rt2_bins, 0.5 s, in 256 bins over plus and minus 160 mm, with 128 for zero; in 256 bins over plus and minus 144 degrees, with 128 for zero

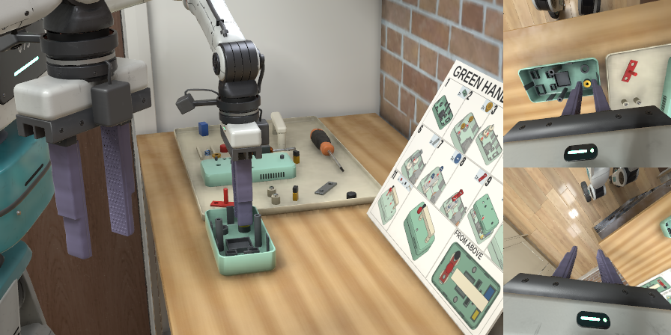R 323 -330 236, 0 0 -100, 52 85 0, 49. L 424 158 35, 0 0 -100, -24 97 0, 24. Base. Camera 529 -1031 574, -7 93 -36, 100 6 -3

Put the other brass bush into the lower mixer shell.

0 128 128 128 128 128 128 158 118 177 170 128 128 116 202 128 128 128
